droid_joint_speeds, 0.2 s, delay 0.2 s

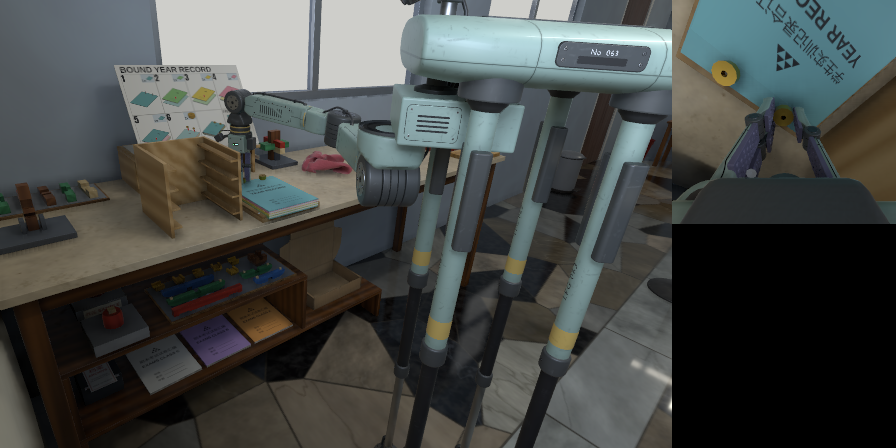R joints 79 93 -86 60 90 -95 167, 660 -495 62, 0 0 -100, 10 99 0, 24. Torso joints 618. Base. Camera 300 802 521, 3 -91 -42, -100 -6 6

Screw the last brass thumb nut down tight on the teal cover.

[0.00, 0.01, -0.02, 0.00, 0.01, 0.01, -0.28, 0.68, 0.002, 0.000, 0.000, 0.00]
